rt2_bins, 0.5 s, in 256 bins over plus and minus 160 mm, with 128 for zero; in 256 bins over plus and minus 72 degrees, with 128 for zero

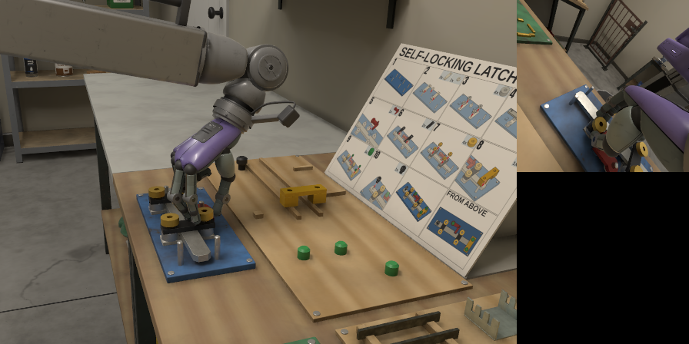R 378 548 47, 0 0 -100, -15 -99 0, 27, tips 15 25 121, 24 67 123, 6 68 123, -7 29 65, -16 31 57. Base. Camera 919 89 376, -64 68 -35, 72 69 3

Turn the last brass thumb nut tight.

0 128 128 129 128 128 193 176 128 129 128 128 131 128 128 129 128 127 129 136 127 129 137 128 128 128
